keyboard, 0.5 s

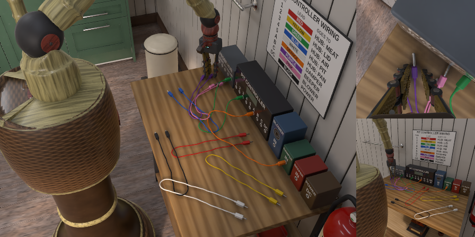R 127 1057 1343, 6 100 -4, 82 -7 -56, 25. Base. Camera 1088, -2 71 70, 100 3 0

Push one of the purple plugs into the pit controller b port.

> a6 f4 s8
